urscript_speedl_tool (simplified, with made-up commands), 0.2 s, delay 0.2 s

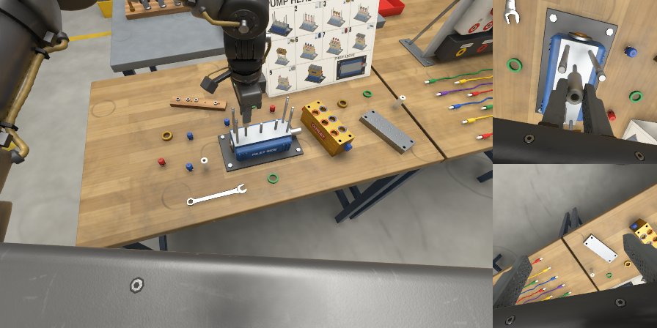R 525 171 232, 0 100 0, -100 0 5, 110. L -3 459 412, 0 100 0, -25 0 97, 19. Base. Head 3 60. Camera 621, 0 87 50, 100 0 0

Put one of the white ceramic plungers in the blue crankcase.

right: speedl(in_tool([0.000, 0.000, 0.000, 0.00, 0.00, 0.00]), a=5)
right: rq_move(0)
left: speedl(in_tool([0.000, 0.000, 0.025, 0.00, 0.00, 0.00]), a=5)
left: rq_move(255)
set_base([0.000, 0.000, 0.00])
set_head([0.00, 0.00])
